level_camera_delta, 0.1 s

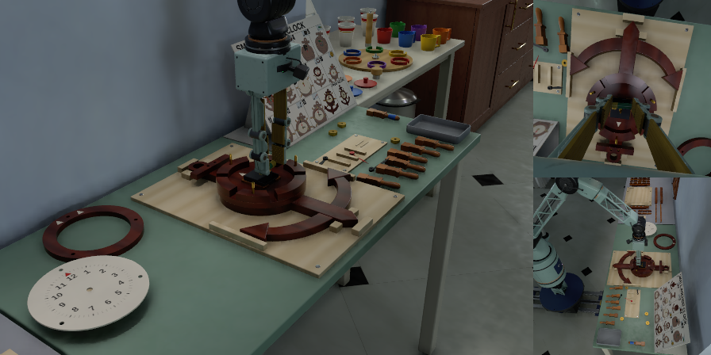R 0 558 1162, 1 100 1, -60 1 -80, 49. Base. Camera 657, -1 46 89, 100 1 0

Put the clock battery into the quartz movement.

R501508500500500501490 B500500500
